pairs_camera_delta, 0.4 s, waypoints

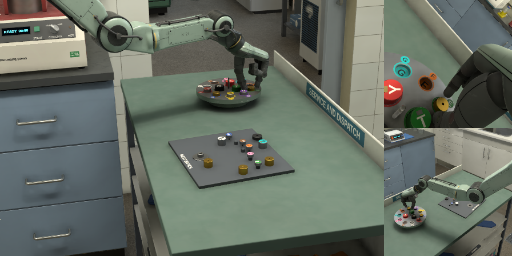R 192 -142 2070, 8 91 42, 85 -28 45, 17, tips 21 31 148, 20 79 150, 8 54 76, -14 51 67. Base. Camera 1640, -3 -92 -39

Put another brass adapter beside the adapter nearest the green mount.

position x=-1 y=-16 z=-12 grip=-1 thumb thumb_x=+0 thumb_y=+1 thumb_z=+0 index index_x=+0 index_y=+1 index_z=+0 middle middle_x=+0 middle_y=-1 middle_z=+7 ring ring_x=+0 ring_y=-2 ring_z=+6 | base forward=+0 left=+0 turn_left=+0.0
